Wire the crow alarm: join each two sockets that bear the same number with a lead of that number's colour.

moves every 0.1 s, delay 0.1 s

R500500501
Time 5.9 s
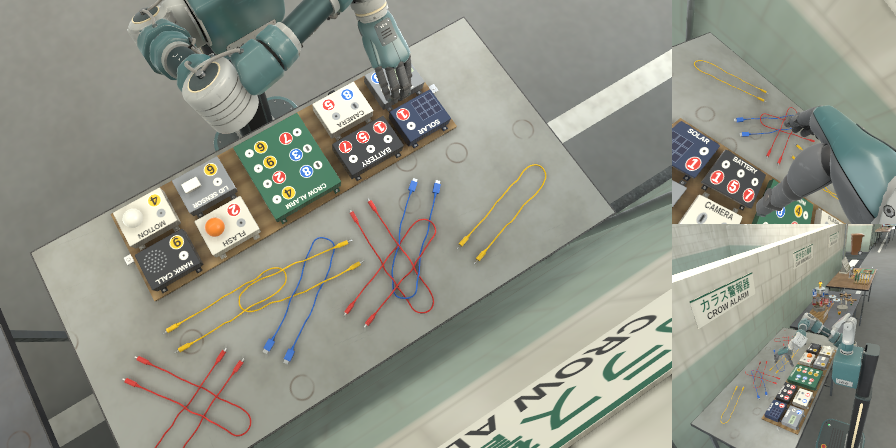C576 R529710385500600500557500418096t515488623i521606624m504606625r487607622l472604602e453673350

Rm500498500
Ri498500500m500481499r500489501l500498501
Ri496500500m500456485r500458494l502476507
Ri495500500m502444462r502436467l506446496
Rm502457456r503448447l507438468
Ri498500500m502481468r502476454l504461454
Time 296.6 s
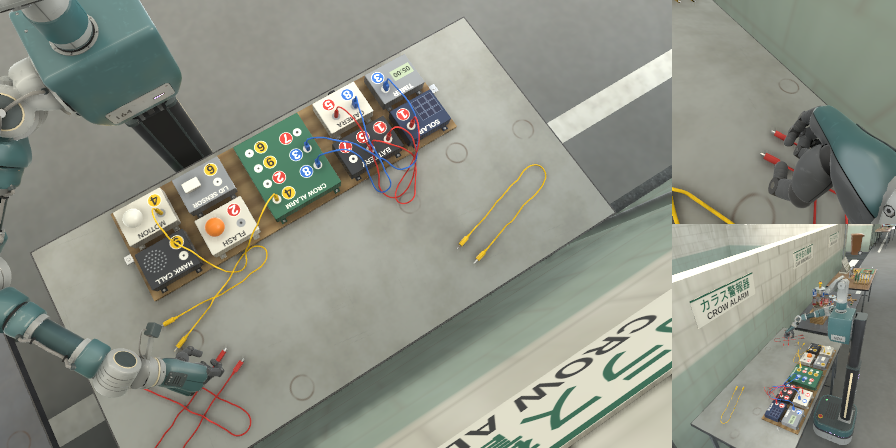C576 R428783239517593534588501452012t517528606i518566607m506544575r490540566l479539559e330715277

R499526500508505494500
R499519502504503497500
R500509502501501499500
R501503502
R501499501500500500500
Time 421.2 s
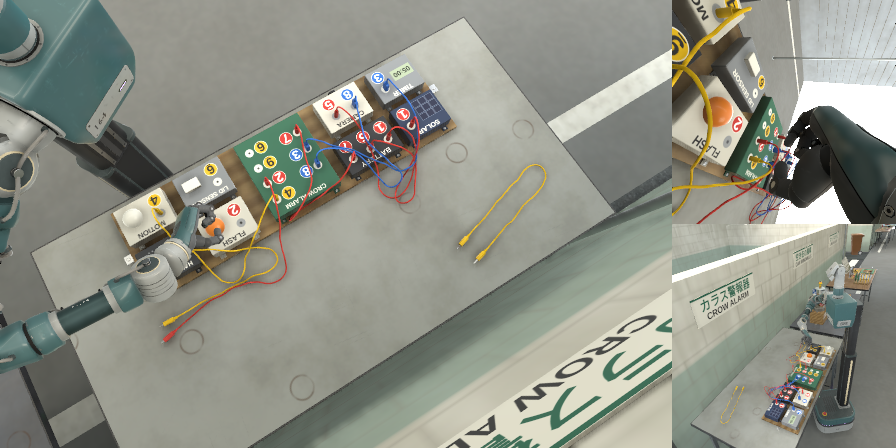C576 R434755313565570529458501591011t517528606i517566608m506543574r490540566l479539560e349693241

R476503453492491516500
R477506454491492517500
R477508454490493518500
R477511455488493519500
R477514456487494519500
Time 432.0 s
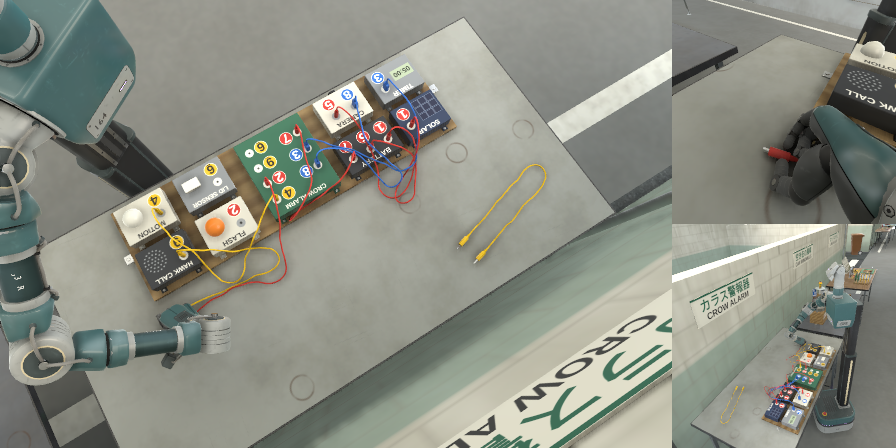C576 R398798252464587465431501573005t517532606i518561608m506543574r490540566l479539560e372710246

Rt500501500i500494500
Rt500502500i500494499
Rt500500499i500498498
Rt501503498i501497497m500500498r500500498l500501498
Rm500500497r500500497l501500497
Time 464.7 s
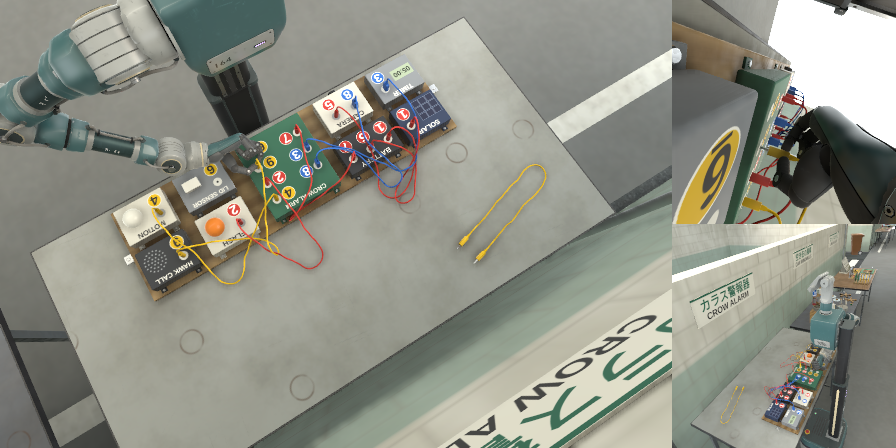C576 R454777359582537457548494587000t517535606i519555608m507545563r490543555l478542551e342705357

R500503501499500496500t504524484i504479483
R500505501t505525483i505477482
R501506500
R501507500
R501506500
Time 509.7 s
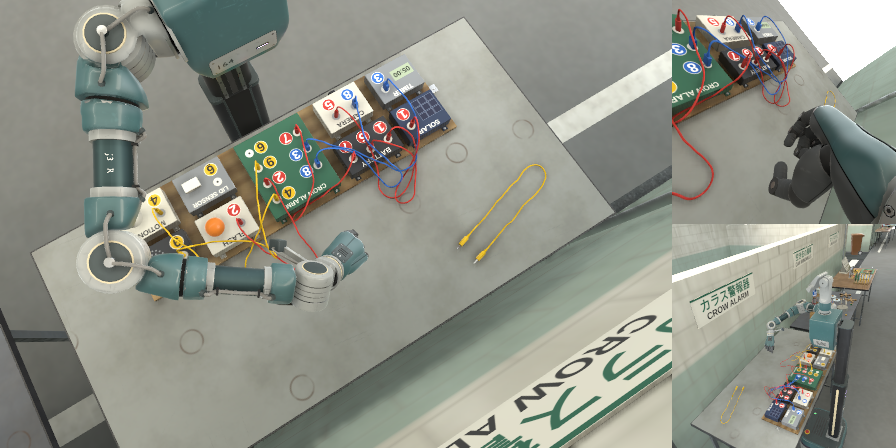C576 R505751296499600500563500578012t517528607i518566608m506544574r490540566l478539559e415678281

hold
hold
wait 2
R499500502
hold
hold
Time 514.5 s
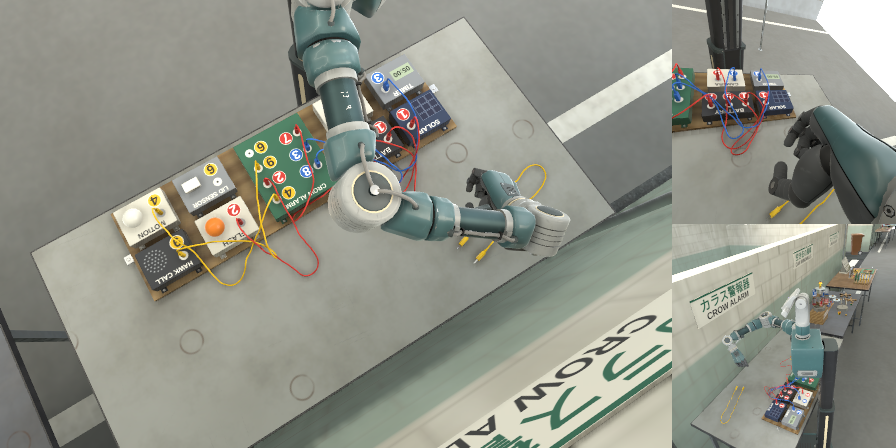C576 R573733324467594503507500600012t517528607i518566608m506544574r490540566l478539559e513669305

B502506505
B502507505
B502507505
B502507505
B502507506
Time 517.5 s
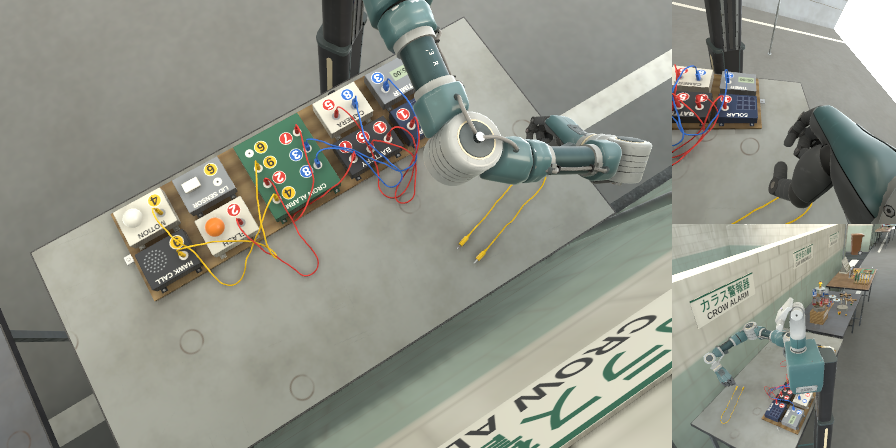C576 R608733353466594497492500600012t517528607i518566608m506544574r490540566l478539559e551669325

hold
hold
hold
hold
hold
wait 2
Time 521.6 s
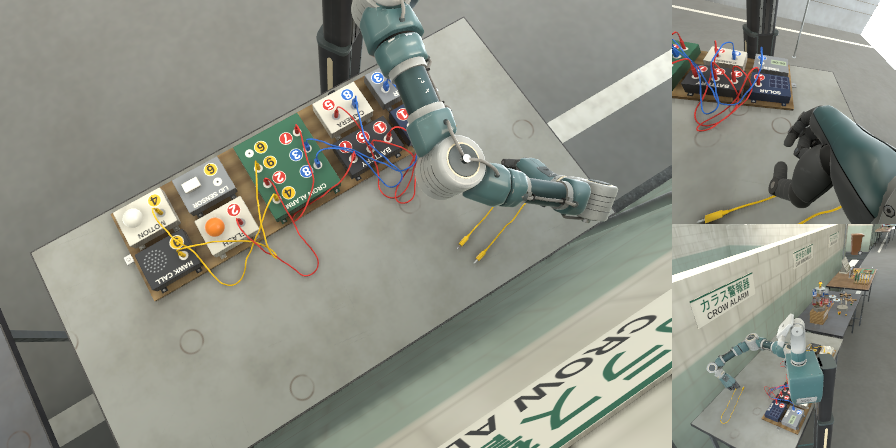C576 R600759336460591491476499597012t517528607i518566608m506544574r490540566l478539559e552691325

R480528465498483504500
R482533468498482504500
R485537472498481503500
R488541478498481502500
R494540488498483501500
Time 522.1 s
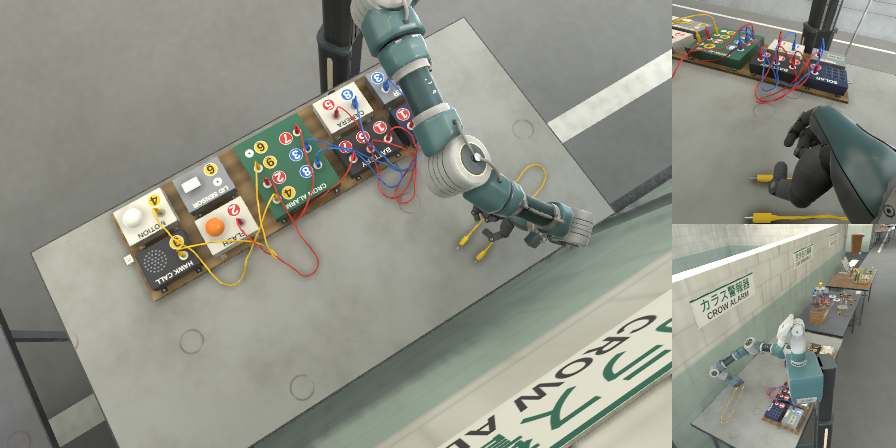C576 R590775316458588476448499585012t517528607i518566608m506544574r490540566l478539559e557697329

R498536496498485501500
R501528501499490500500e515515513
R502520503499494500500
R502510503
hold
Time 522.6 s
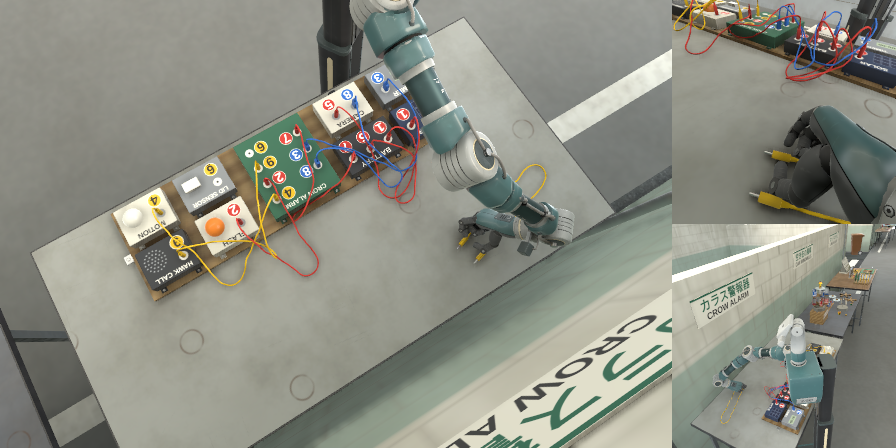C576 R589792313464586465430500572012t517528607i518566608m506544574r490540566l478539559e564706335

R499499501500500499500
hold
hold
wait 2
R499499502
hold
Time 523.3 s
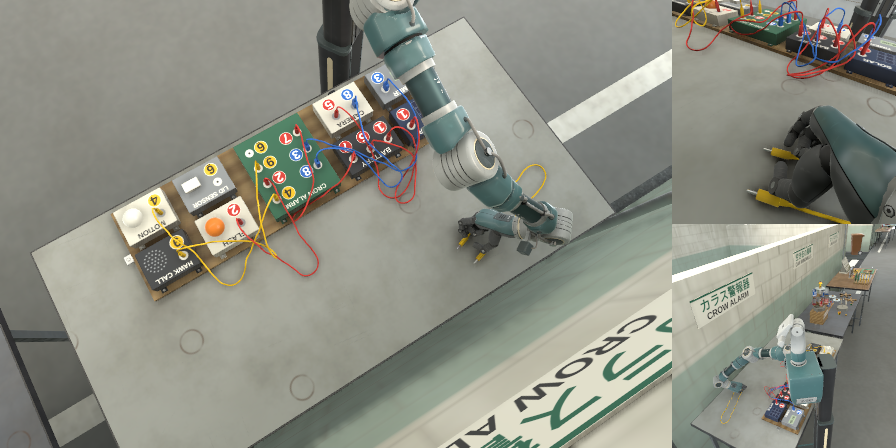C576 R590793313464587465430500571012t517528607i518566608m506544574r490540566l478539559e564707335

hold
R499499502
R498499504500499500500
R496500505500498500500
R495501506500497500500
R495502506500497500500
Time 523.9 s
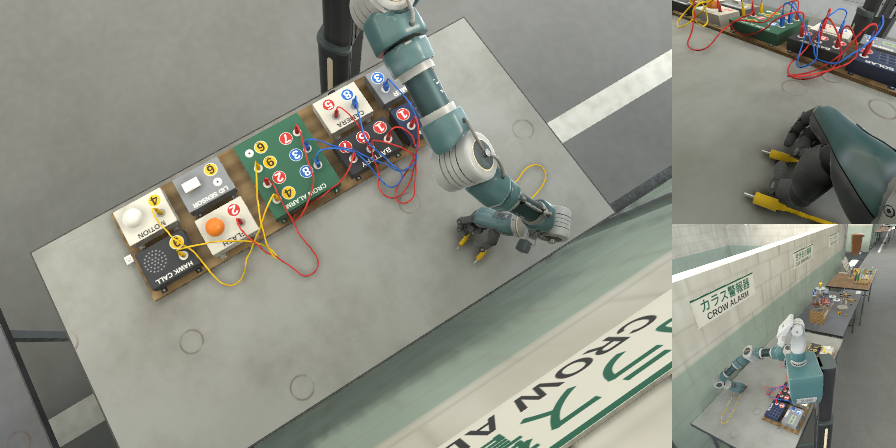C576 R589793314465587464428500570012t517528607i518566608m506544574r490540566l478539559e563706334

R496502505500497500500
R497503503
R499503502
R500504502
R500504502
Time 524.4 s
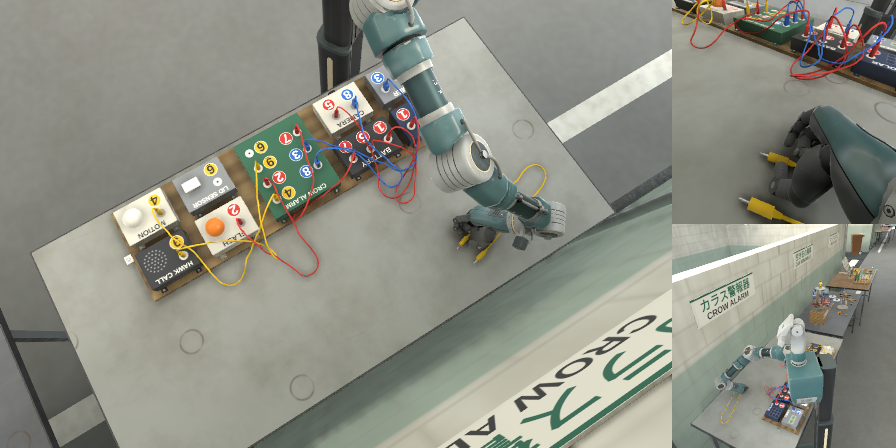C576 R587795315466587463426500567012t517528607i518566608m506544574r490540566l478539559e562706334

R499503501
R499503501
R500503501
R500503502
R499504502
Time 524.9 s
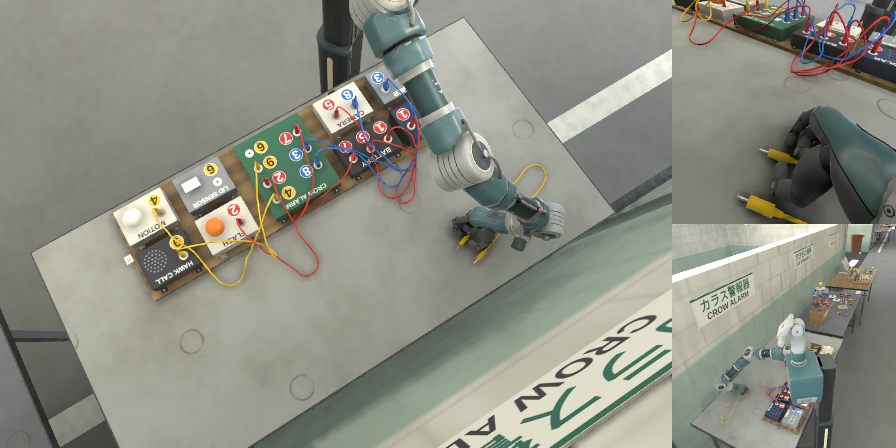C576 R588797315466587463426500567012t517528607i518566608m506544574r490540566l478539559e563708335

R499504502
R499504501
R499499501
hold
hold
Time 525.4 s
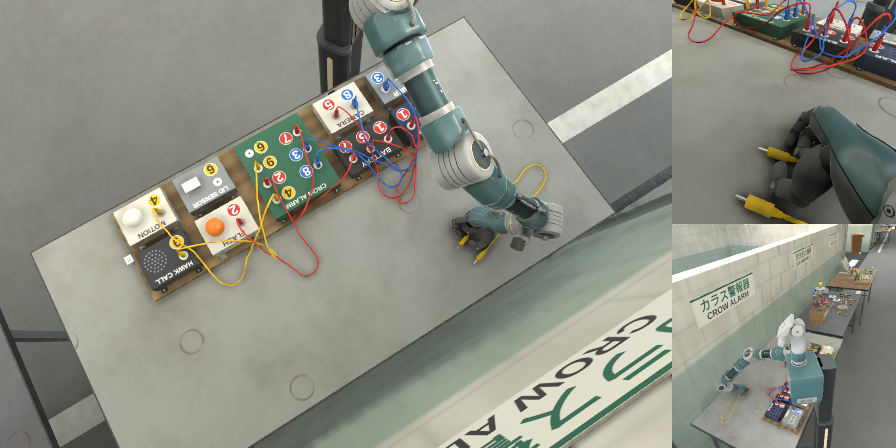C576 R587799315466587463426500567012t518528607i518566608m506544574r490540566l478539559e563709336

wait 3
Rt500503500i500497500
Rt500505500i501495500
hold
Ri501495500
Rt500502500i500495500
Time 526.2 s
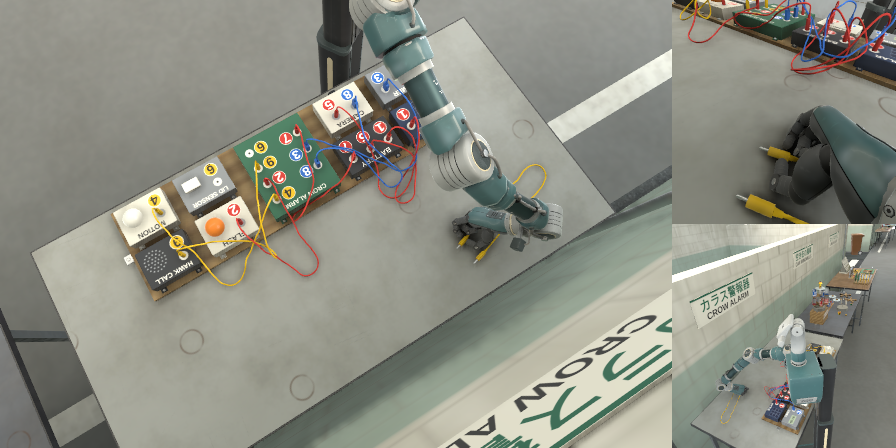C576 R587799315466587463426500567005t518532607i519561608m506544574r490540566l478539559e563709335

Ri500495500
Rt500502500i500495500
Rt500501498i500497498
Rt501508495i502492495m500500498r500500498l501500498
Rt502514492i503487491m500500497r500500497
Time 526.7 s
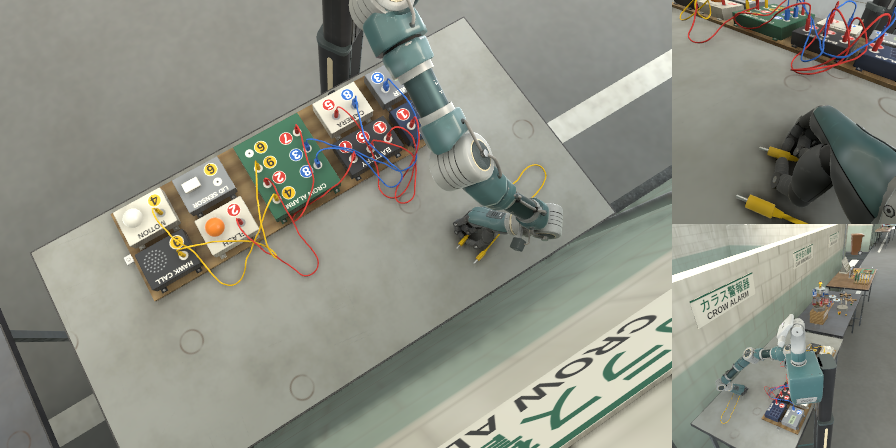C576 R587799315466587463426500567002t518533606i518556608m506544574r490540566l478539559e563709335

Rt502517491i503484490m500500497l501501497
Rm500500497r500500497
Rt501514492i503486491m500500497r500500497l500500498
R500496501t501510495i502490494m500500497r500500497l500500498
R500493501t500507497i501492496m500500497r500500497l500500498
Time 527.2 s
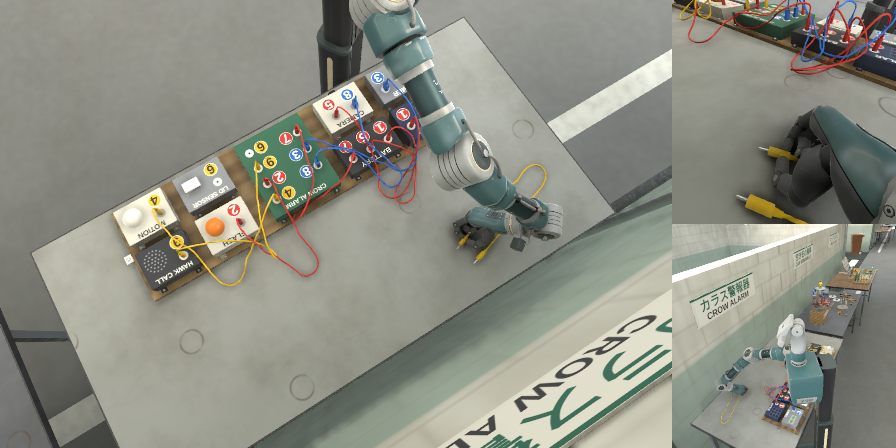C576 R587799315466587463426500567000t518535606i519556608m506544569r490540562l479540555e563709335

R499486502m500500497r500500497l500501498
R498479502500502499500m500500497l500501498
R498473500503509496500m500500497r500501498l500501498
R498471500506517493500t502508496i502492495m500500497l500501498
R497472499508522490500t502509495i502491494m500501498r499501498
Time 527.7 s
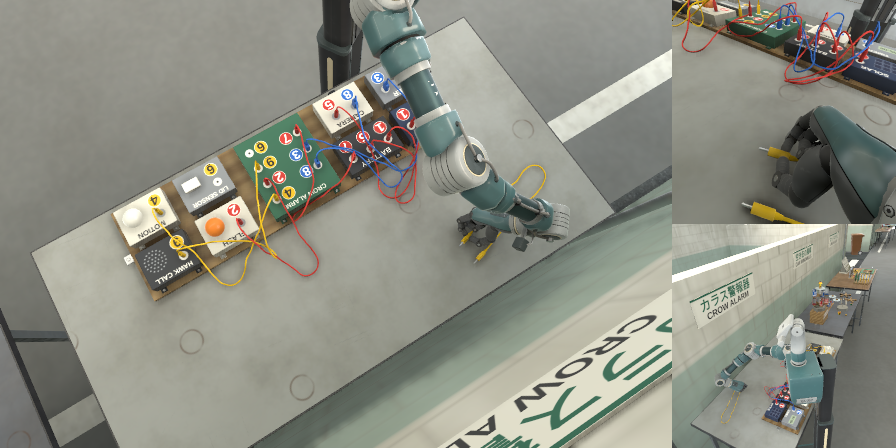C576 R587789315467589469432501574000t517535606i519555608m506544565r490541558l478541552e559704331

R495474499508524488500t502510495i502490494r499501499
R493475498507525487500t502512494i502489493e464485485
R492476498506525486500t501512493i502488492r500502499
R491476497504525486500t502514492i503487491
R490477496503525486500t501516491i503485490
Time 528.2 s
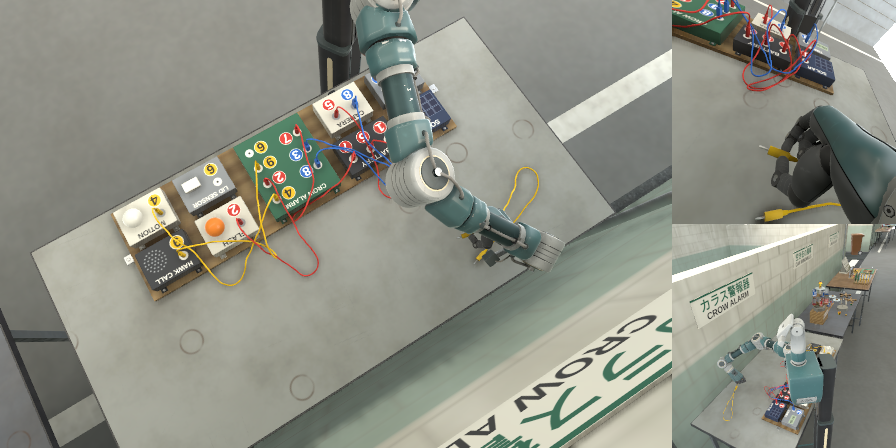C576 R585776314480598493471501596000t518535606i519555608m506545563r490542556l478542551e540696322

R488478495502525485500t502516491
R486479495501525485500
R485480495499524485500t502514492i503486491
R485482495498523486500t502516491i503484490
R490488497499514491500
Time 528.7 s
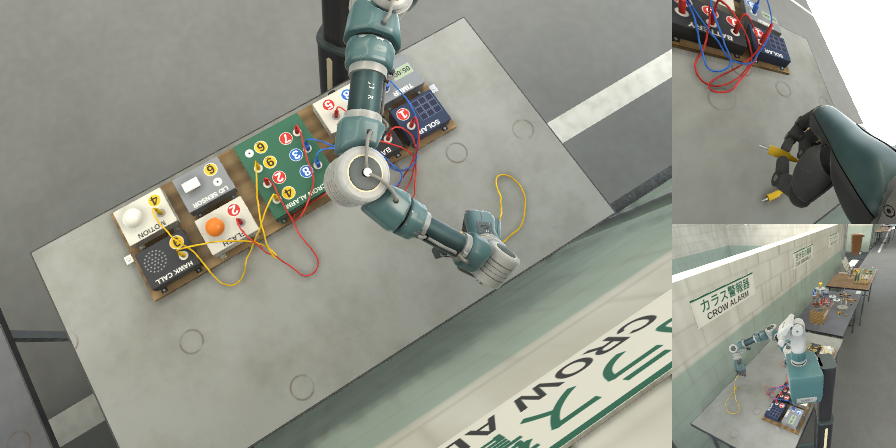C576 R579764311506600498517501599000t518535606i519555608m506545563r490543556l478542551e511689320

R496496500500505497500t502514492i503486491
Rt501510495i502490494m500501499l500500499
Rt501507496i502493495
hold
hold
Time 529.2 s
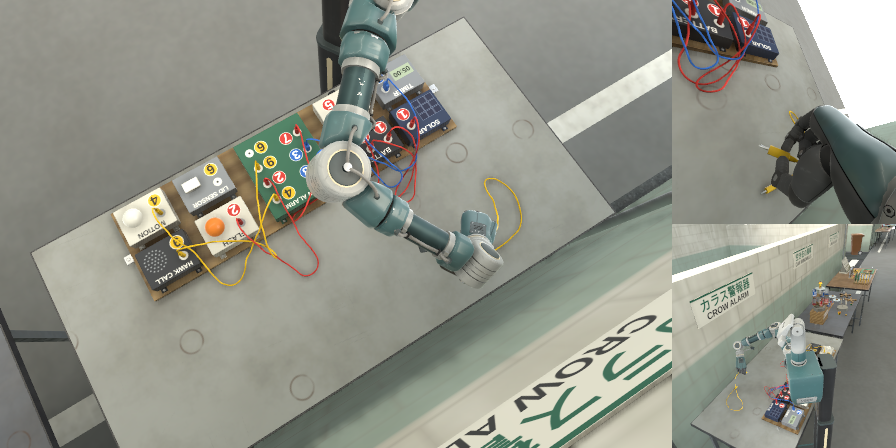C576 R578763310511599497525500597001t518535606i519555608m506546562r490543556l478542550e503687322

hold
R498499502
hold
hold
R500499501
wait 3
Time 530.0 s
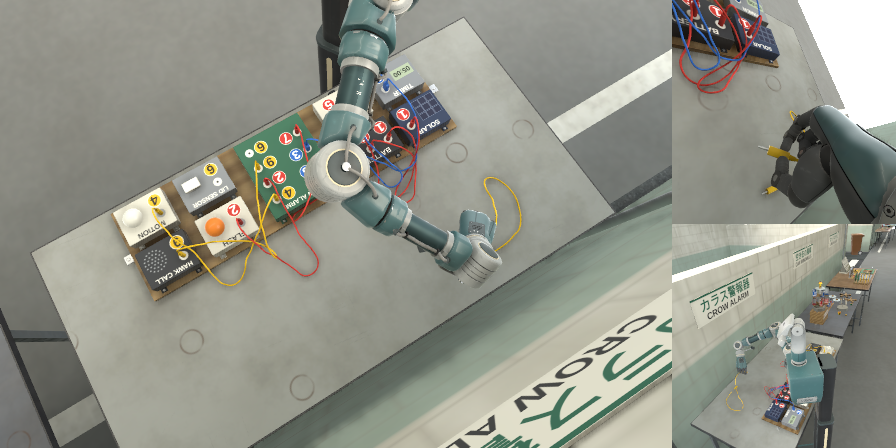C576 R577763310511599497525500597001t518535606i520556608m506546562r490543556l478542550e502687322

B497502496
B490506486
B480513471
B470520457
B462526444
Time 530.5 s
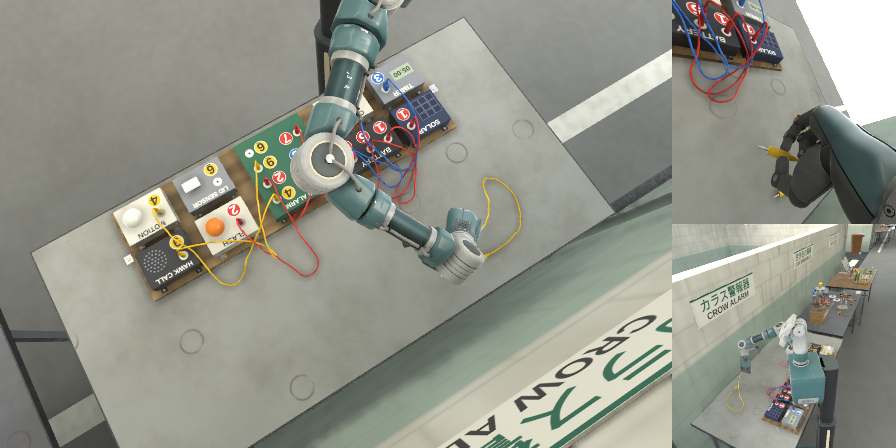C576 R567763313510599497531500595001t518535606i520556608m506546562r490543556l478542550e495687327

B456531436
B452535429
B450536426
B451536425
B452535428
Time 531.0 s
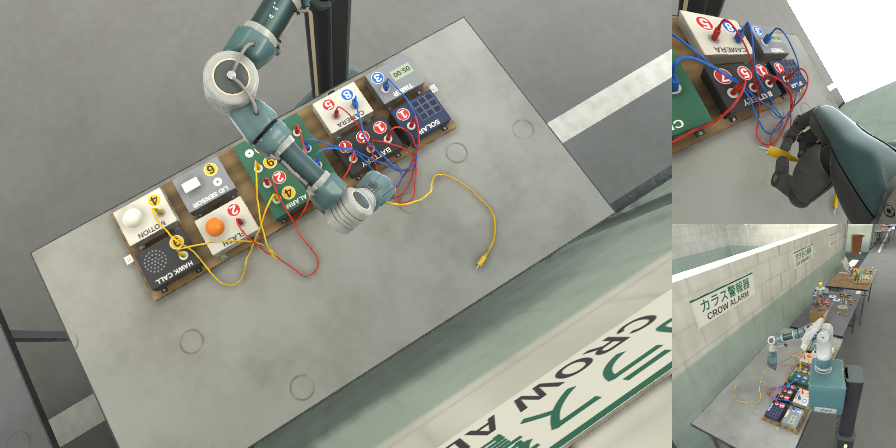C576 R519763335509599494553500584001t518535606i520556608m506546562r490543556l478542550e454687364

B455533433
R501500501 B461528441
B468523451
B476517464
B485510478
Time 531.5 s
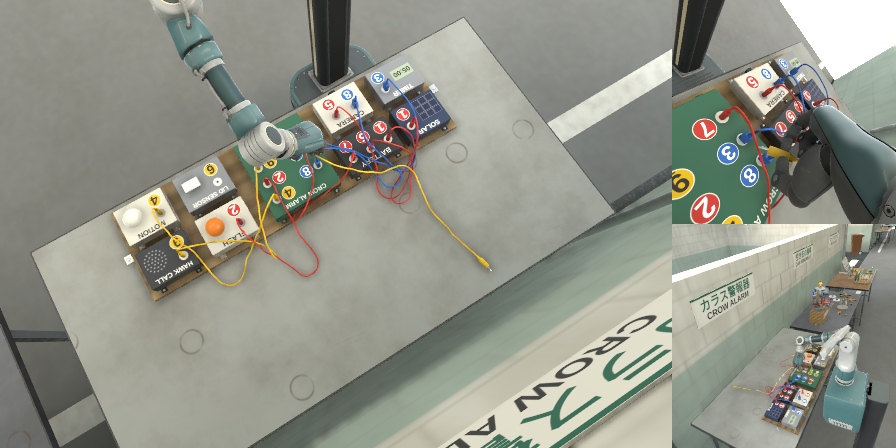C576 R483762364508599492571500570001t518535606i520556608m506546562r490543556l478542550e426687409

hold
hold
hold
hold
hold
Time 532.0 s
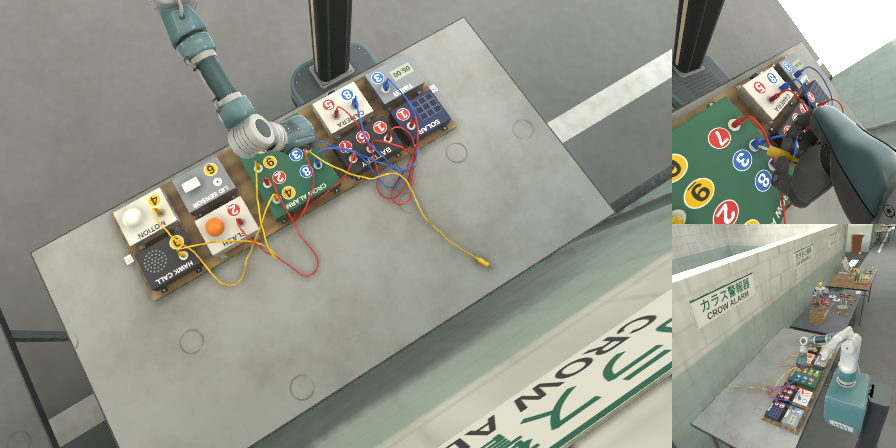C576 R480763366508599492573500569001t518535606i520556608m506546562r490543556l478542550e422687417

hold
hold
hold
hold
hold
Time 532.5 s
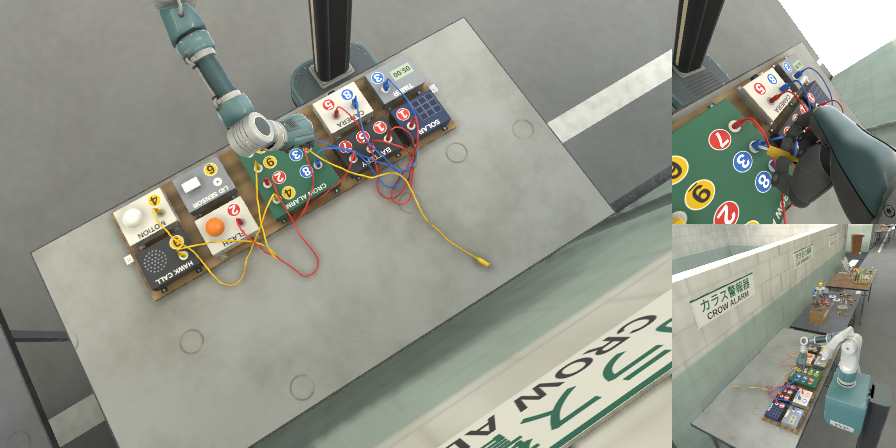C576 R479763367508599492573500569001t518535606i520556608m506546562r490543556l478542550e422687417

hold
hold
R492493503495510497500
R484488504491519493500
R478486505488523492500t501508496i500492495m500499501l500500501
R478488505488523493500t502510495i501490494
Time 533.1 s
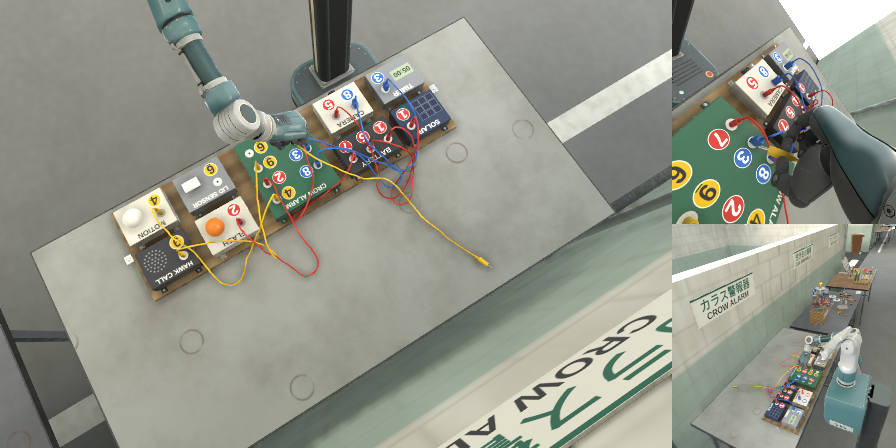C576 R475760367511598482584500555001t518535606i520556608m506546562r490543556l478542550e416684424

R479491504487523495500t502507497i501493496
R479494504487523496500t501507497i501493496
R478496505487523496500i499492495l501500500
R477498505486523497500
R477501504486523499500
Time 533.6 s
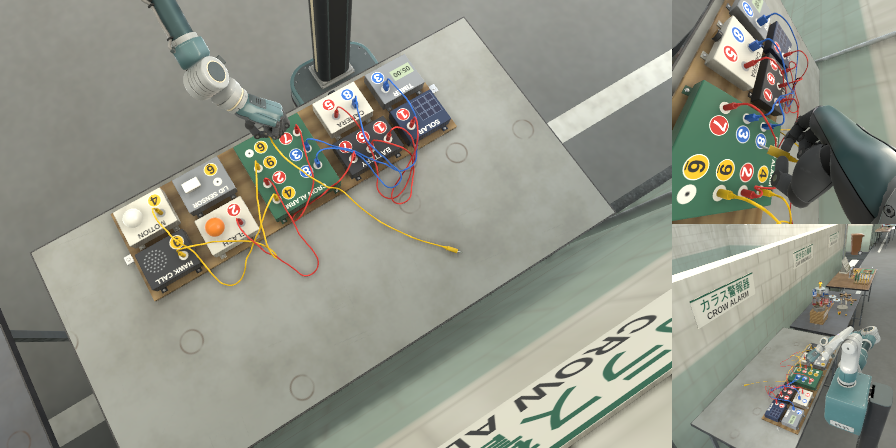C576 R463756368506590456599500515001t519535606i519555608m506545563r490543556l478542551e404674445

R478504504486523500500
R480507504486523502500
R482509503486523503500
R484512502486523504500t501509496i502491495
R485514501486523505500
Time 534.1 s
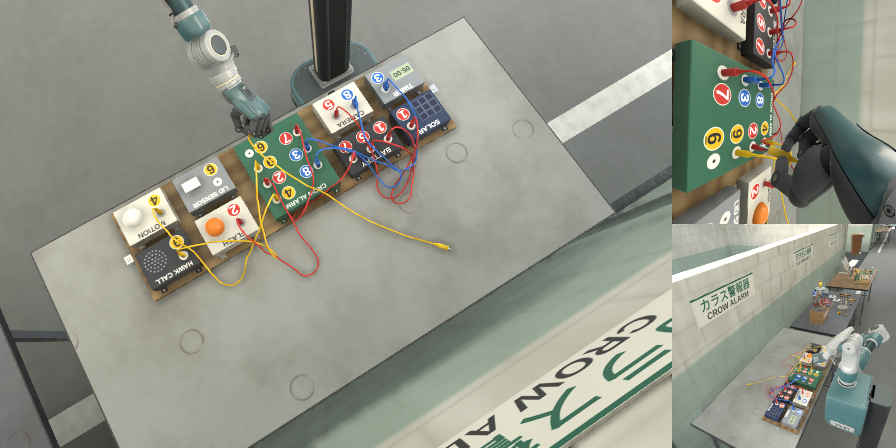C576 R450760369481576437596500472001t518535606i519555608m506545563r490543556l478542551e401668456

R488516501487523506500t501511495i502490494
R490518501487524507500t501512493i502488492
R493521501488524508500t501514492i502487491
R495521500490522509500t502515491i503485490
R498520500493517508500t502516491
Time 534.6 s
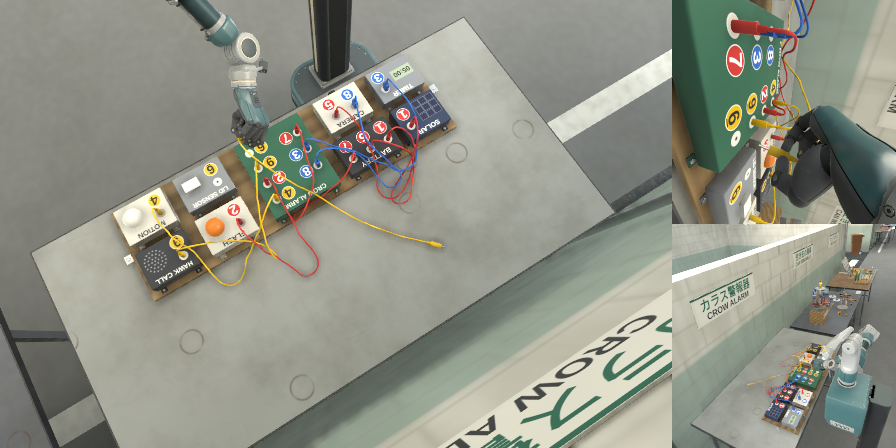C576 R443769369446557438575500434000t518535606i519556608m506545563r490543556l478542551e405673442

R500516501495511505500i503484489
R500509501497505502500t501514492i502486491
Rt501510495i502490494m500501499
Rt500507497i501493496
R501499501
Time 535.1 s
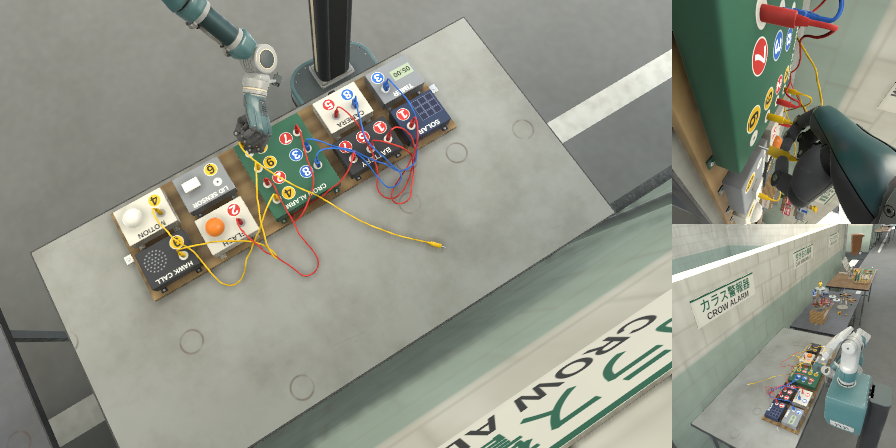C576 R442775370435550443566500425001t519535606i521556608m506545563r490543556l478542551e410682432

Rt501507496i499492495
hold
R501499500
R502499498
hold
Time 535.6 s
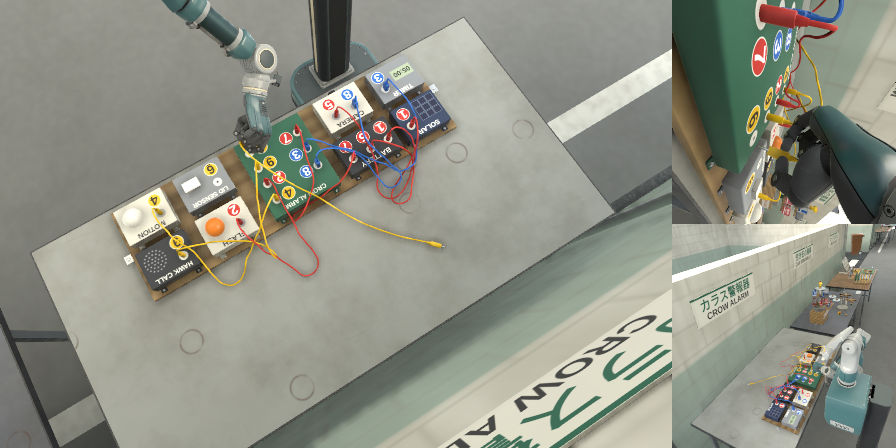C576 R442775369435550443566500425001t519534606i520555608m506546562r490543556l478542551e410682432

hold
hold
R503504500496500504500
R506507499492500507500
R506506499494500506500t501508496m500499501
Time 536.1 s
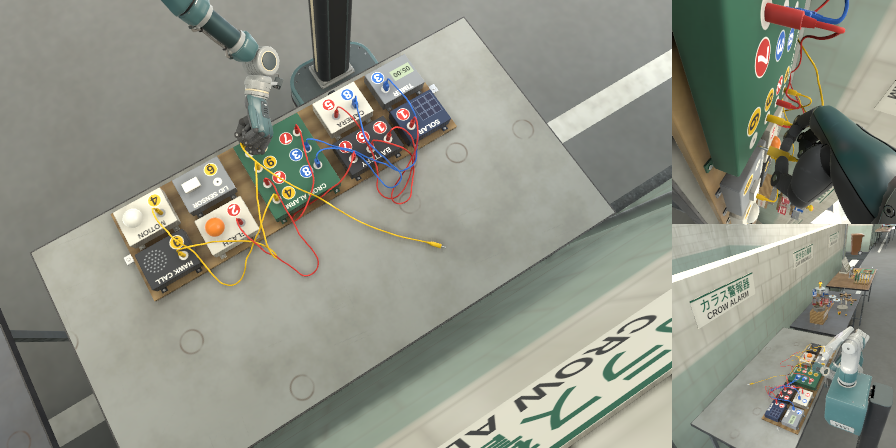C576 R443776369433546441566499425001t519534606i520555608m506546562r490543556l478542551e411684431

Rt501507496
hold
hold
hold
hold
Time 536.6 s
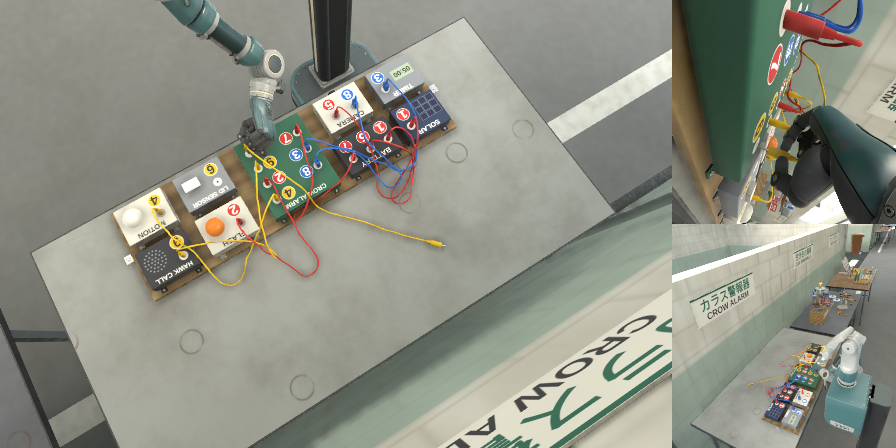C576 R443777368432541440566499425001t519534606i520555608m506545563r490543556l478542551e413688427

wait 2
R500499502499500499500
R501500503
R501502502
R501504501
R500503501
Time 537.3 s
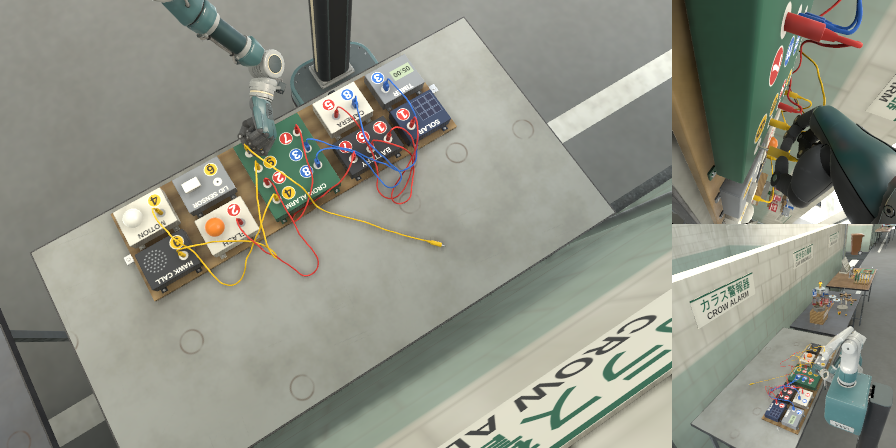C576 R444777368432541439566498425001t519534606i520555608m506545563r490543556l478542551e414688427

Rt501508496
Rt502510495i501490494
Rt502512494i501489492
Rt502513493i501487491
Rt502515492i501485490
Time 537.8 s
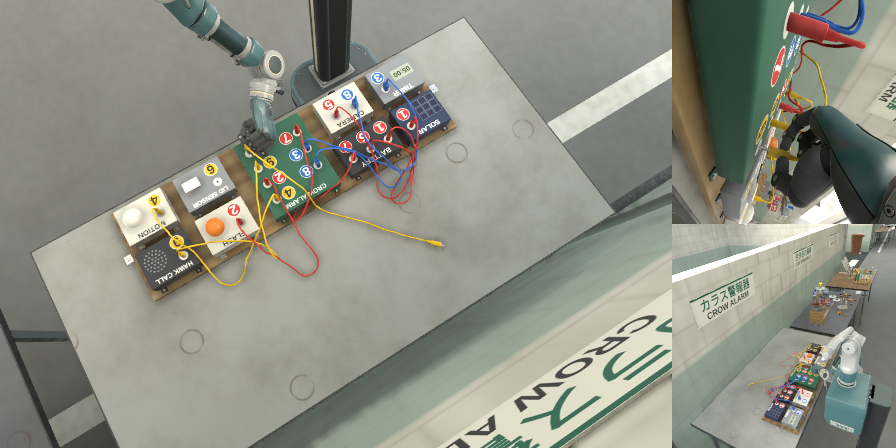C576 R444778368432541439566498425001t518535606i521556608m506545563r490543556l478542551e414689427

Rt502516491i501484489
Rt503515492i502485490
Rt502511494i502489493m500501499
Rt501507497i501493496
Rt501507497
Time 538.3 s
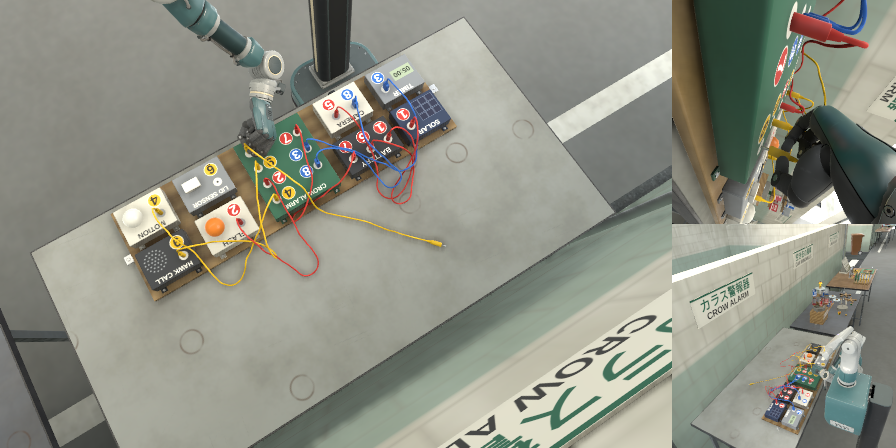C576 R443778368432541440566498425001t518535606i519555608m506545562r490543556l478542551e414689427

hold
R501498501502500498500t502508496i502492495
R501497501505500493500
R501496502508500489500
R500496502509500487500t501509496
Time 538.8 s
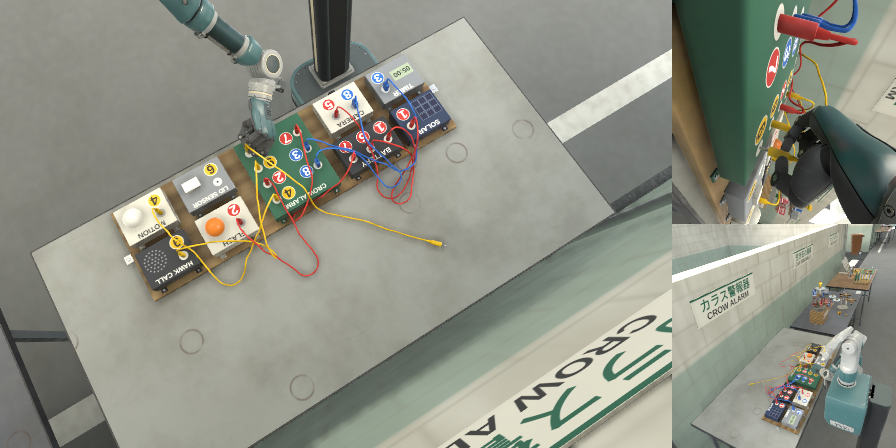C576 R444778368435549442566498425001t519534606i520556608m506546562r490543556l478542551e413687428

R501497502508500489500t500510495i501490494
R500497501504500494500
R501498501
hold
hold
R501500501496500506500
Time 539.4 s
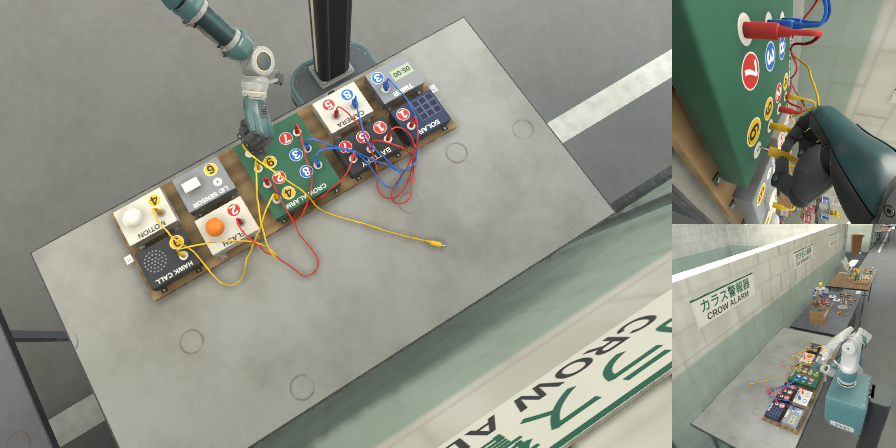C576 R444777369442562447565496424001t518535606i519555608m506546562r490543556l478542551e409681433

R501500501493500511500
R501500501492500513500t500511495i502489494m500499501
R501500501492500512500t500510495i502490494
R501500501495500508500
hold
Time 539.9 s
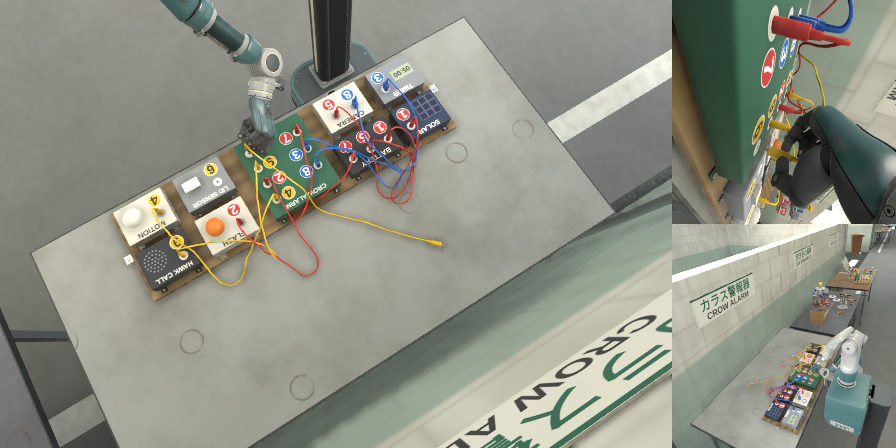C576 R444777369433545441566499425001t518535606i519555608m506545563r490543556l478542551e413687428

hold
hold
R500499502
R499500502
R499502502
R500504501
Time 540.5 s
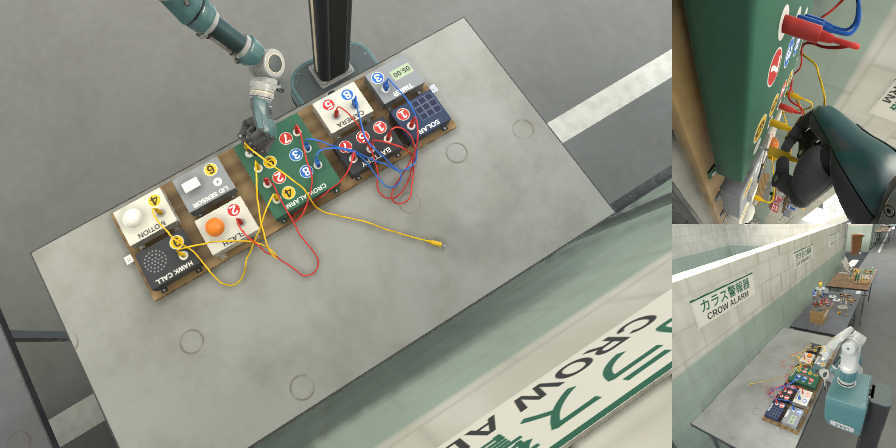C576 R444777369432542440566500425000t517535606i519555608m506545563r490543556l478542551e413688428

hold
Rt502511495i502489494
Rt503513494i503487492
Rt503515492i503486490
Rt504517490i504483488
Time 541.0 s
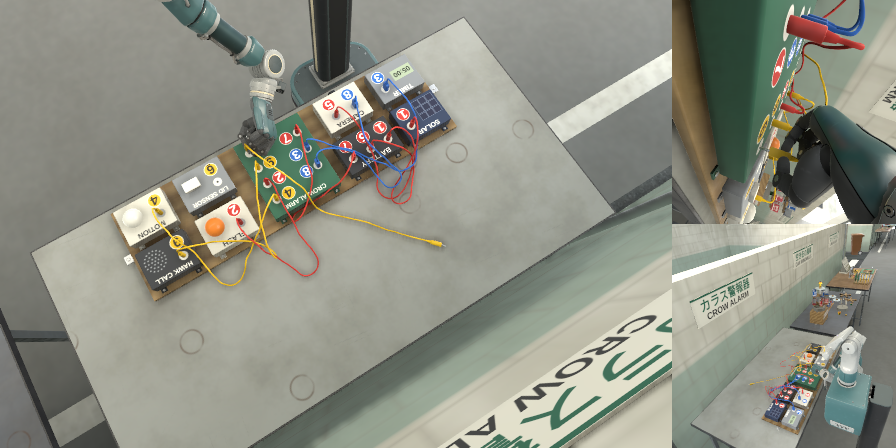C576 R444778369432542440566500425000t517535606i519556609m506545563r490543556l478542551e414688427

R501499501t504519489i505482487
R501496501t504520488i505481486
hold
Rt502516491i504484489m500501499
R501499502499500498500t501511494i502488493r500501499l500501499
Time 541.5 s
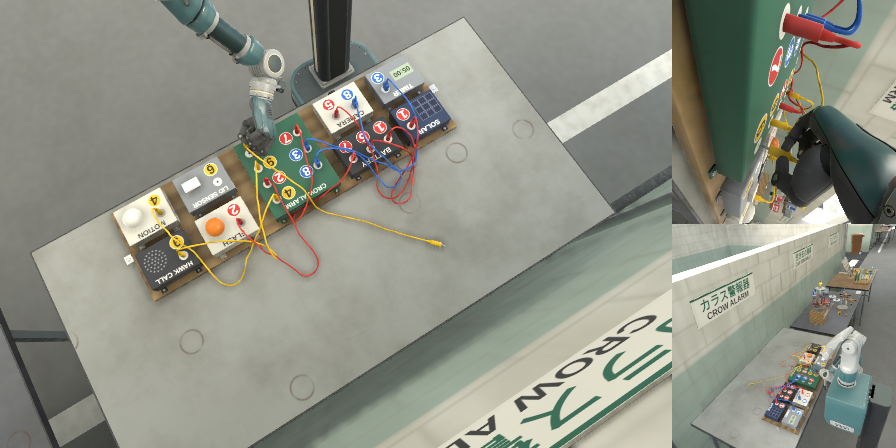C576 R444777369432542440566500425000t518535606i519555608m506545563r490543556l478542551e413688428

R501501501498500497500t501509495i502490494l500500499
R500503501
R500504501
hold
Rt502511494i502489493r500499500l500500501
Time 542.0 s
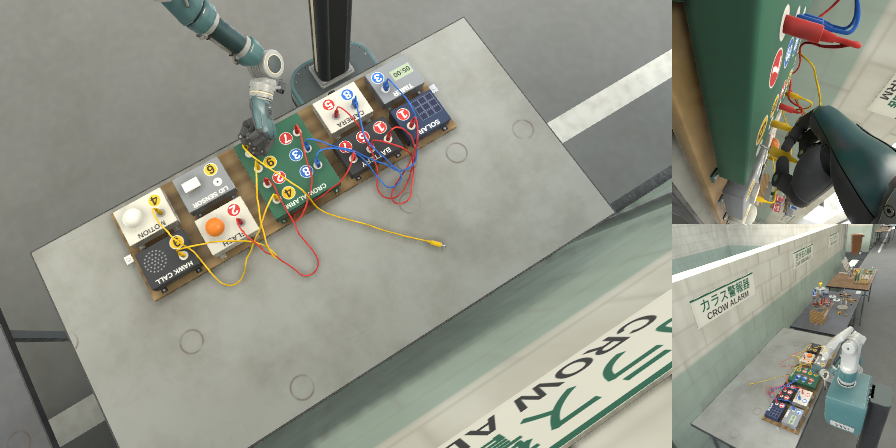C576 R444778368433543440566497425001t517535606i519555608m506546562r490544555l478542550e413688427

Rt503513493i503487491m500499501
Rt503515492i502485490
Rt503517490i500483488
Rt504519489i503482487l501500500
Rt504520488i504481486
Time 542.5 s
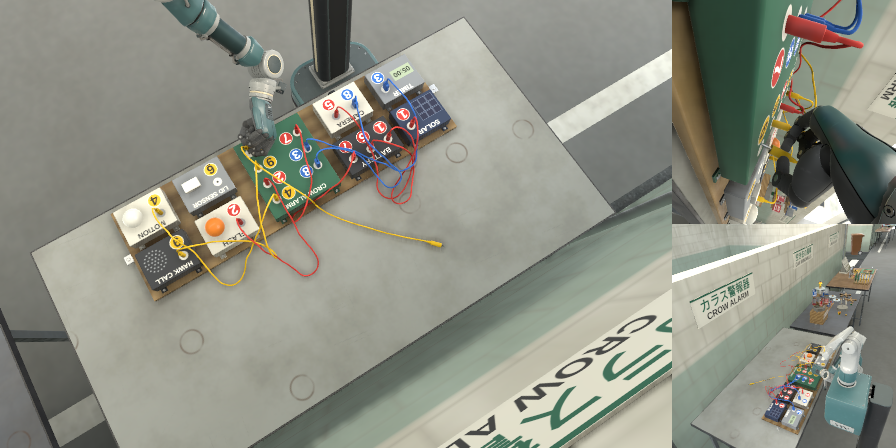C576 R444778369433543440566497425000t517535606i519555608m506545563r490543555l478542551e413688427

hold
hold
hold
hold
hold
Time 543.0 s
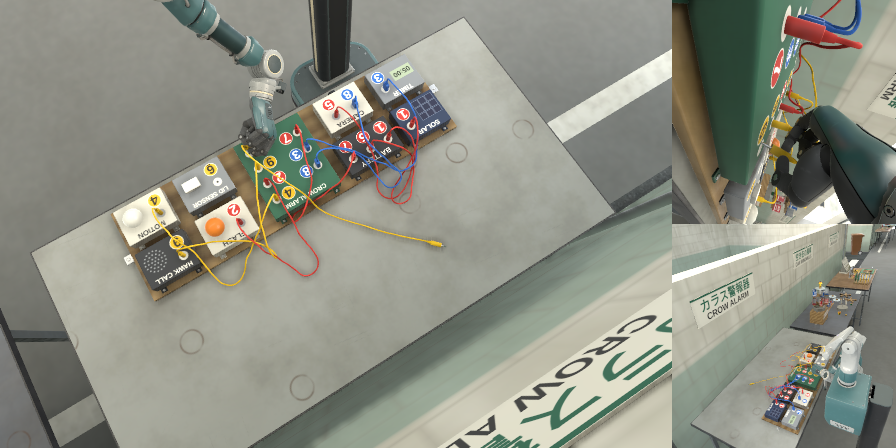C576 R444778369433543440566497425000t518535606i519555608m506545563r490543555l478542551e413688427

hold
R500500501499500496500
R500498501498500492500
hold
R501499501499500498500t502518490i504483488
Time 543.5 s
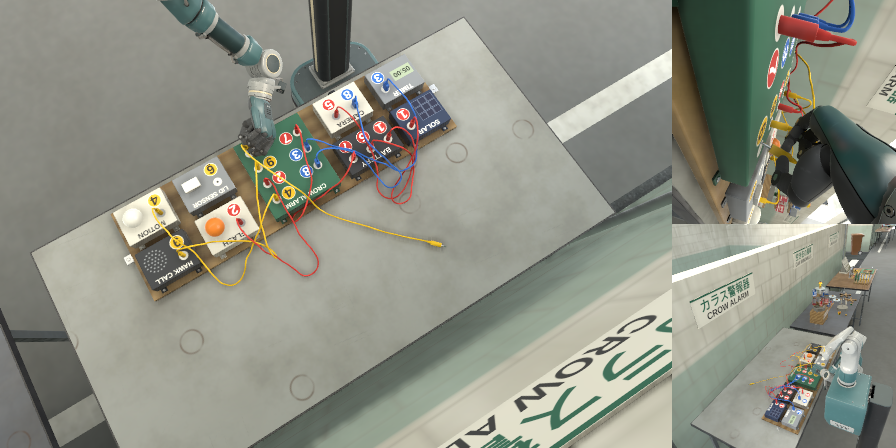C576 R444778369436547439565492425000t519535606i519555608m506545563r490543555l478542551e413688428

R501499501t502513493i503487491m500501499r499501500
Rt501509496i502491495
hold
R500498501i502490494
R500497501500500501500
